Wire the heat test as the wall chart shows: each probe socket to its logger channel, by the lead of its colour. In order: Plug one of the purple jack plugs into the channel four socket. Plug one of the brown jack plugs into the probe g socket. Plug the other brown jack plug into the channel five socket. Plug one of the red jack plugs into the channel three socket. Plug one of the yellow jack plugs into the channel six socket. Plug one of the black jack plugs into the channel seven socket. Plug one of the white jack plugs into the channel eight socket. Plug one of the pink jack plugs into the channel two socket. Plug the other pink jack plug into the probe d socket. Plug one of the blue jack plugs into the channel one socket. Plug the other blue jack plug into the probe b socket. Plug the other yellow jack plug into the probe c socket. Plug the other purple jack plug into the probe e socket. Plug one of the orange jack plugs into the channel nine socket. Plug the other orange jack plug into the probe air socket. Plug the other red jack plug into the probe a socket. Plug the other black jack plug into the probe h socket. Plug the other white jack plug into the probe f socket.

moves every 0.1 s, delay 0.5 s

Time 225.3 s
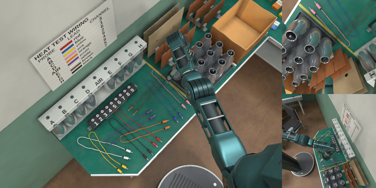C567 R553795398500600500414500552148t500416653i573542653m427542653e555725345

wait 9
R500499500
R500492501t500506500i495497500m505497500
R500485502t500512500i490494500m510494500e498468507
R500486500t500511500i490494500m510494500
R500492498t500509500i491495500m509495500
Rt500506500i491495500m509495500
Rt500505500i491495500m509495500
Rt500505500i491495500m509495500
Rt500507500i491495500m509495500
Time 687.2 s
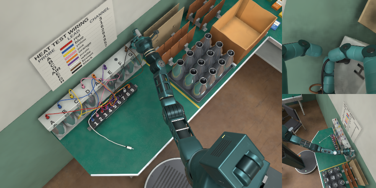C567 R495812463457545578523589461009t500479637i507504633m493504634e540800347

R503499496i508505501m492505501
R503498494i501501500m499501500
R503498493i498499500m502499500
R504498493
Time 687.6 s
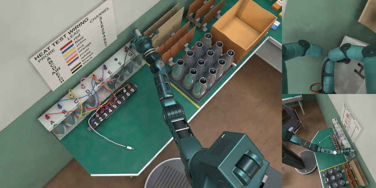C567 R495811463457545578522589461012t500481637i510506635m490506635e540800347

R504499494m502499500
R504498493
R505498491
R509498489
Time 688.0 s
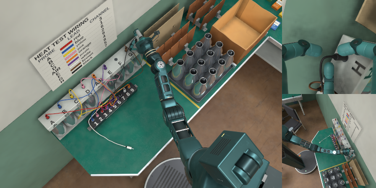C567 R496811461457545578522589460029t500479637i520512637m480512637e541804345

R512498485
R515498479500498499500
R517500473499497497500
R515506466497495493500
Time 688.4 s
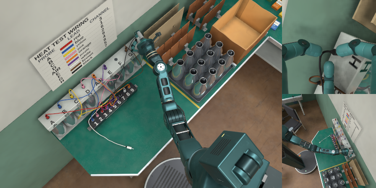C567 R498811458457546578522589460027t500479637i519511637m482511636e542808342

R512512461495492490500
R507517460493491488500
R502519461491492486500
R499519462490492486500
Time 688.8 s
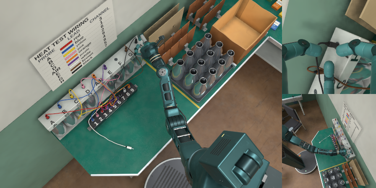C567 R504810450456546577524589461027t500479637i519511637m482510636e547816335

R497519462490492486500
R496519462490493486500
R496519461489494486500
R495519460489494486500
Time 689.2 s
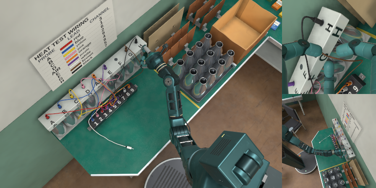C567 R508816433457559568542580457027t500479637i519511637m482510636e550823326

R495519460489494485500
R495519460489494485500
R495519459489494486500
R495518459489495486500
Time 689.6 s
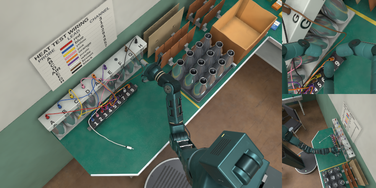C567 R508825416465576554562562452027t500479637i519511637m482510636e549827320

R495518459490495486500
R494519458489495486500
R493519457489495486500
R492518457489495486500
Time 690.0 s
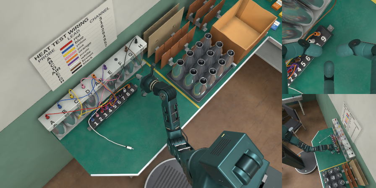C567 R506834397480590539577539450027t500479637i519511637m482510636e546829315

R491518458489495486500
R489518458489494486500
R487519458489494486500
R484520459489495486500
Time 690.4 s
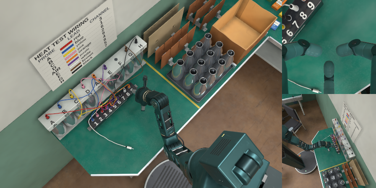C567 R505842378497597523587514452027t500479637i519511637m482510636e542831310

R481520459489495486500
R479520459490494487500
R477522459491494487500
R476522461491494488500
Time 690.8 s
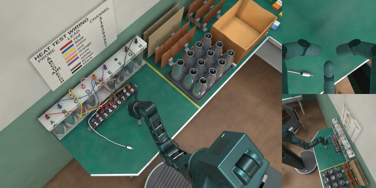C567 R501850359517598508590487459027t500479637i519511637m482510636e537832304

R477521465492494489500
R482517473494496492500
R488512481496498495500
R494506491498499498500
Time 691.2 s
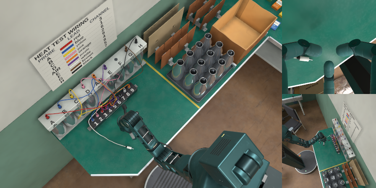C567 R493859340538592495588462471027t500479637i519511637m482510636e530831300

hold
hold
hold
R500500500
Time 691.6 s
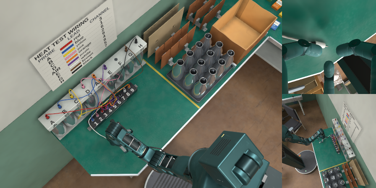C567 R485867326553584490582446482026t500479637i519511637m482510636e523829297

Rt500508508
Rt500509506
Rt500517496
Rt500521488
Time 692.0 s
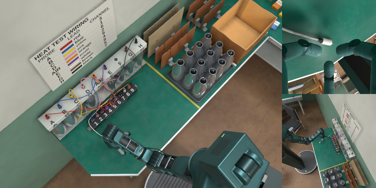C567 R484868325554584489582445483026t500479637i519511637m482510636e523829297

Rt500521487
Rt500519485
Rt500517484
Rt500515484
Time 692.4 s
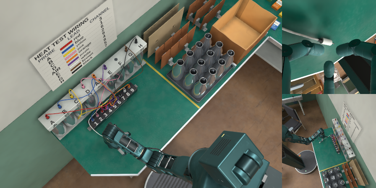C567 R484868325553584489582445483022t500486643i519511637m482510636e523829297

Rt500514485
Rt500510489
hold
hold
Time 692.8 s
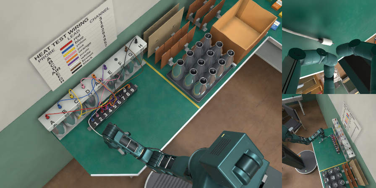C567 R484868325553584489582445483020t500512625i519511637m482510636e523829297

R500507500500501500500
R500514500500502500500
R501518500500503500500
R501519500500503500500
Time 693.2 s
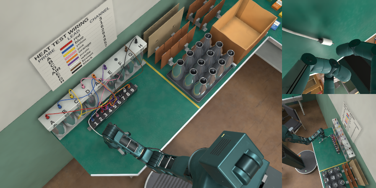C567 R484868325553584489582445483031t500528608i519511637m482510636e523829297

R501517500500503500500t500500499
R500513500t500500498
R500507500
hold
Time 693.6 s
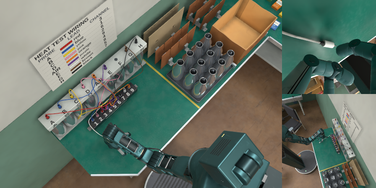C567 R484872325553584488582445481032t500529606i519511637m482510636e524829297

R500500500500501500500t500500501
hold
Rt500500502
hold
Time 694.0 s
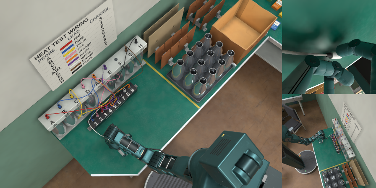C567 R484879325553583486581445479032t500529605i519511637m482510636e524830297

Ri493496502m507496502
Rt500500498
Ri493496502m512493492
Ri493496502m511494490
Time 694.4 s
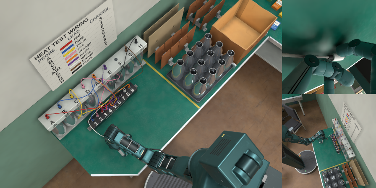C567 R484879325553583485580445478032t500530605i519511637m482510636e524830297

Ri487493490
R500503500
Rt500500501
Rt500500502
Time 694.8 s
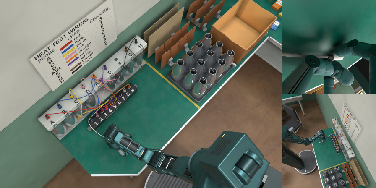C567 R484879325553584485581445478025t500530605i515509639m486508638e524830297

hold
hold
R499493500m508495494
R499483500t500500498
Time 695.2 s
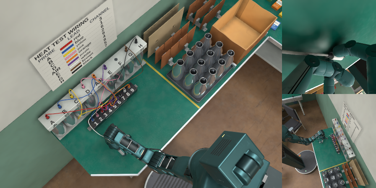C567 R484879325553583486580445478024t500530604i514508638m488507635e524830297

R500480500t500499497
R500483500
R500490500500500500500
R500496500
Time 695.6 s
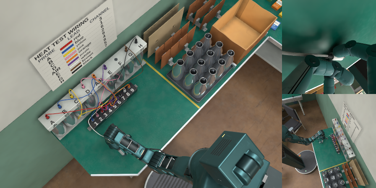C567 R484878325553583485580445478024t500529606i514508638m488507634e524830297

hold
hold
R499491502501500503500
R498481506502501506500
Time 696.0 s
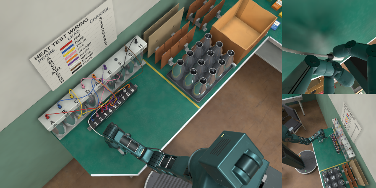C567 R484871325553584486581445478023t500529604i514508638m488507634e523829297

R497476511504502510500
R496473515505502514500
R495471516506502516500
R495471518506503516500
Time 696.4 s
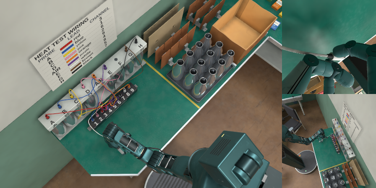C567 R484869325551585486582447477023t500528604i514508638m488507634e523829297

R496472518507503516500
R496472518507503516500
R496471518507502516500
R497471519507502516500
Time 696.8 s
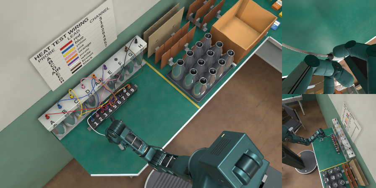C567 R481857331533594492590466472023t500529603i514508638m488507634e526830299

R497472519507502516500
R498472518506503516500
R498471518507503516500
R499470519507502516500
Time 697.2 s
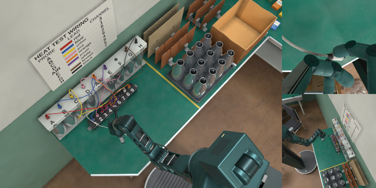C567 R479845340508600501594493466023t500529603i514508638m488507634e528830302

R500471519507502515500
R500471520507503516500
R501471522508503516500
R502471523508503516500
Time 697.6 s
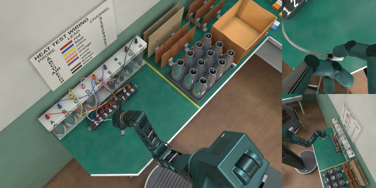C567 R477832348484598512591520463023t500528604i514508638m488507634e531830305

R503471526508503516500
R504472529507504516500
R506473532507504516500
R507473534508504516500
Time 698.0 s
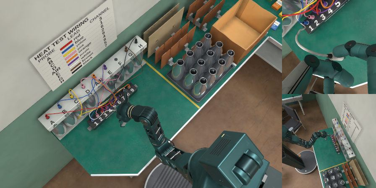C567 R476819358462589523581545463023t500529603i514508638m488507635e535830308

R508475536508505515500
R508479536506505514500
R507484529505504511500
R505489520504503507500
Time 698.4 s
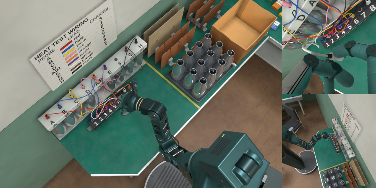C567 R478805371443574535566567465023t500528604i514508638m488507635e539829312

R502494510502501504500
hold
hold
hold
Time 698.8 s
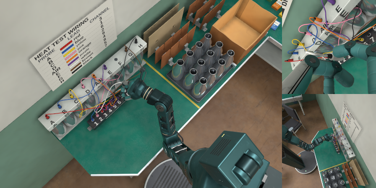C567 R481795386432558545548582468023t500528603i514508638m487507635e543828316

hold
hold
hold
hold
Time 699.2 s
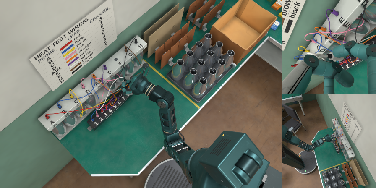C567 R481794389431555547545584469023t500529603i514508638m487507635e543828317

hold
R501501511501502500500
R503502523502503501500
R504502531502503501500
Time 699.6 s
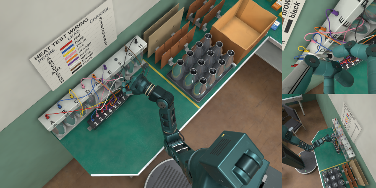C567 R481794388431555547545584469023t500528604i514508638m487507635e543828317

R504502535502504501500
R504502537502504501500
R504503537503504501500
R502504536503505501500
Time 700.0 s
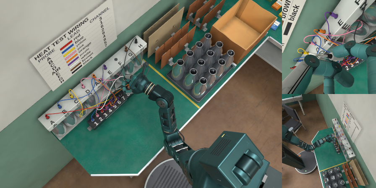C567 R482794393432554549544584469023t500529603i514508638m487507635e543827318

R498506535502505501500
R491510530502504501500
R484514525502504501500
R479516520502504501500
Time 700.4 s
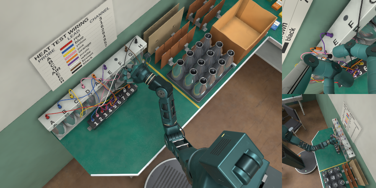C567 R484795410434551554541586470023t500528604i514508638m487507635e544824324

R477516517502503501500
R477515516502502501500
R479513515
R484511512
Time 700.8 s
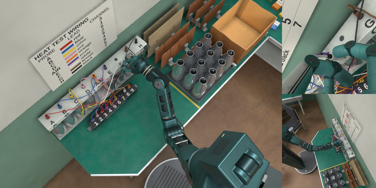C567 R480800424437549560538587470023t500529603i514508638m487507635e541820329

R489509510500501500500
R493508505
R497508502
R500505500
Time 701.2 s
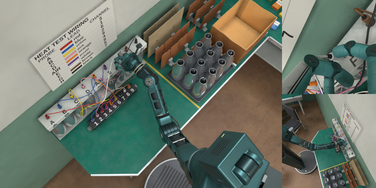C567 R470806431438547563536588470023t500529603i514508638m487507635e536816332

hold
R500500500
hold
hold
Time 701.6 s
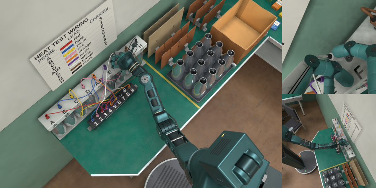C567 R467811434438547563536588470023t500528604i514508638m487507635e534814333

hold
hold
hold
R502500500
R503500501
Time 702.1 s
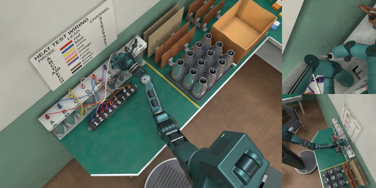C567 R467811434438547563536588470023t500529603i514508638m487507635e534814333

R502502501
R500504500
R500505500
R500506500
R500506501
R500509501
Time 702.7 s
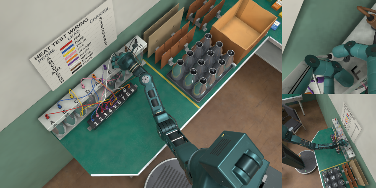C567 R468811434438547563536588470023t500528604i514508638m487507635e534814333

R500510501
R500509501
hold
hold
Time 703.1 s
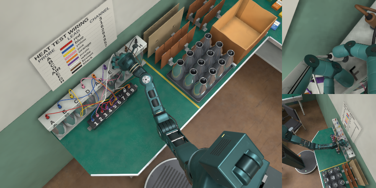C567 R468812434438546564536589471023t500529603i513508637m487507635e534814333

hold
R501503500i492495495m507496495
R501500500i497498499m503499499
R503496499499500502500t500499500i501500500m499500500
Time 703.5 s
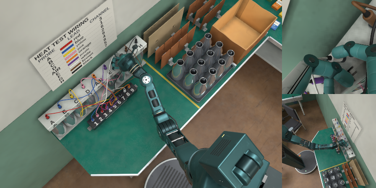C567 R467814434438546563536589470022t500528604i512507636m487508635e534815333

R505492497498500504500t500498501i501501500
R505489496t500498501i502501499m499501499
R504490496t500497502i502501500m498501499
R501491499t500486513i505503500m495503500
R497493503t500467525i509505501m490506501
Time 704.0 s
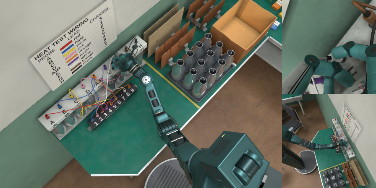C567 R468814434438546563536588470022t500528603i512507636m486508636e535815332

R494496505t500464525m492505501
R494499505t500474516i504502500m496502501
Rt500482508i500500499
R499500500t500490505i497498500m502499500
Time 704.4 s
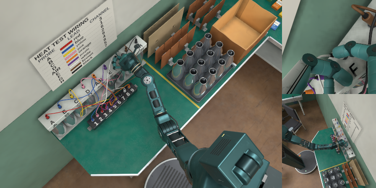C567 R469810433437545563533589469023t500525605i514508636m485509635e536816332

Rt500493503m503498500
Rm504498500
hold
Rt500499500i498499501m502499501
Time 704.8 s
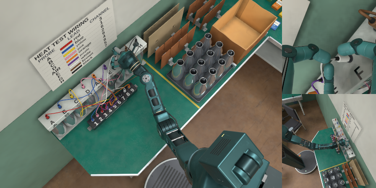C567 R467808435437546563533589469026t500489632i522512637m477514636e534813334

Ri498499501m502499501
Ri497498500m503499501
Ri497498499m503498500
Ri496498499m503498499
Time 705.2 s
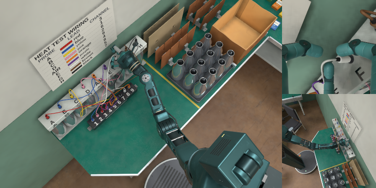C567 R467809435437545563533589469027t500480636i519511637m480512637e534813334

Ri496498499m504498499
hold
Ri496498499m503498499
Ri496498498m504498498
hold
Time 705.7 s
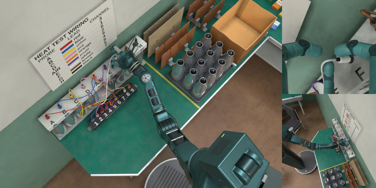C567 R467809435437545563533589469023t500479636i516509637m483510637e534813334

Ri496498498m503498498
Rm503498499
Ri497498499m503498499
R500500500i497498498m503498499
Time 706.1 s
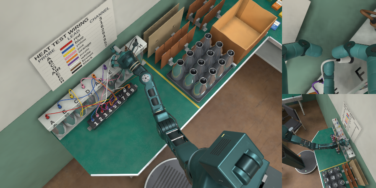C567 R467809435437545563533589469017t500479636i512507636m487508636e534813334

R501505501m503498498
R501512501i496498498m504498498
R501517501
R500519500m503498499
